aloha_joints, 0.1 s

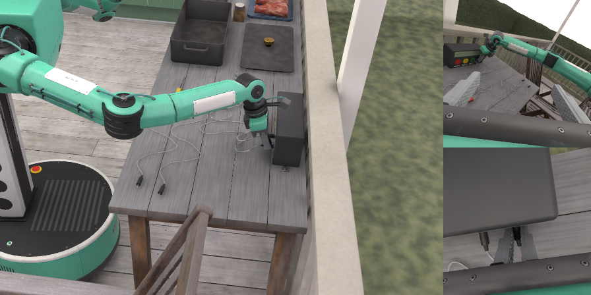R joints 84 32 -86 60 -107 72 -142, 829 -292 51, 34 -5 -94, -13 -99 0, 11. L joints 28 52 0 135 -75 53 1, 455 177 328, 37 -93 -8, -89 -38 25, 110. Torso joints 531. Base. Camera 597 -1526 1054, 6 77 -64, 100 -3 5
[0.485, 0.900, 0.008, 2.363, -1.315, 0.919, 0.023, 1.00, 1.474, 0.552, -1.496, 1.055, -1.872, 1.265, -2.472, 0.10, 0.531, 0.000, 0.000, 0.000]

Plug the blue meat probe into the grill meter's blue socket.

[0.482, 0.902, 0.012, 2.368, -1.315, 0.918, 0.026, 1.00, 1.476, 0.560, -1.496, 1.070, -1.875, 1.264, -2.466, 0.00, 0.531, 0.000, 0.000, 0.000]
